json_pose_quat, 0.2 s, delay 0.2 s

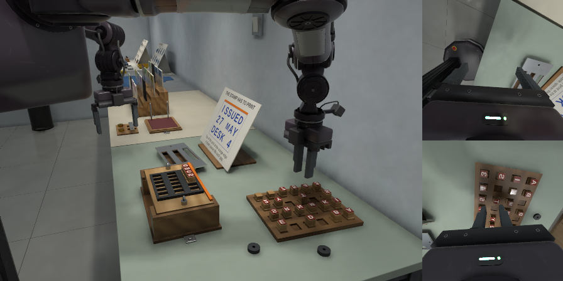R 546 -300 856, 0 0 -100, -24 -97 0, 28. L 330 256 891, 0 0 -100, 99 -13 0, 110. Base. Camera -87 -661 1203, 63 69 -36, 74 -67 -1
{"right": {"position": [0.546, -0.300, 0.856], "rotation": [0.001, -0.993, 0.119, 0.002], "gripper": 0.028}, "left": {"position": [0.330, 0.256, 0.891], "rotation": [0.000, -0.752, -0.660, 0.000], "gripper": 0.110}, "base": [0.000, 0.000, 0.000]}

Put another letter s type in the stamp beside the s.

{"right": {"position": [0.595, -0.340, 0.830], "rotation": [-0.001, -0.972, 0.233, -0.001]}}
